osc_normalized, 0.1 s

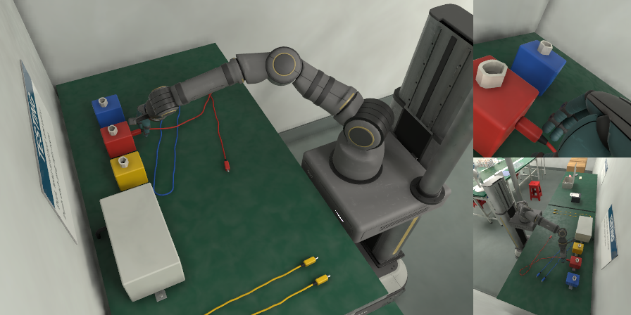R 576 -355 46, 24 0 -97, 1 -100 0, 25, tips 12 20 104, 18 58 105, 3 58 105. Base. Camera 651 544 940, -25 -59 -77, -92 40 -1

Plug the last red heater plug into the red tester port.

[-0.028, 0.004, 0.067, 0.000, 0.000, 0.014, 0.38, 0.000, 0.000, 0.000, 0.000, 0.000, 0.000, 0.000, 0.000, 0.000, 0.000, 0.000, 0.000]
